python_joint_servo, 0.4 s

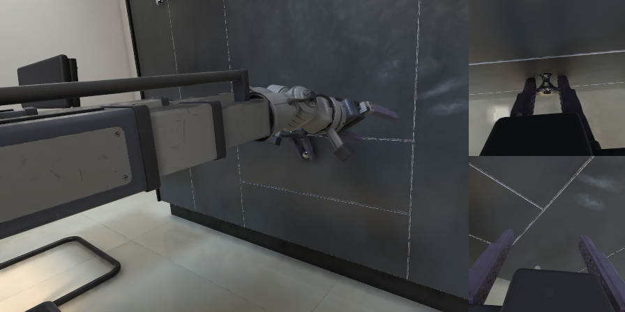R joints 3 82 82 -31 -20 -1, 833 -260 225, 93 -24 -30, -4 -84 54, 80. L joints -12 209 210 -8 -56 15, 986 -4 100, 57 0 -82, 0 -100 0, 26. Torso joints 142. Camera 131 -504 357, 70 67 -24, 67 -74 -9
right.servo_j([0.060, 0.082, 0.082, -0.546, -0.353, -0.026])
right.gripper.move(0.080)
left.servo_j([-0.213, 0.209, 0.210, -0.144, -0.983, 0.259])
left.gripper.move(0.026)
torso.move(0.142)

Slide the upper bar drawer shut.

left.servo_j([-0.213, 0.210, 0.211, -0.144, -0.983, 0.259])
left.gripper.move(0.043)
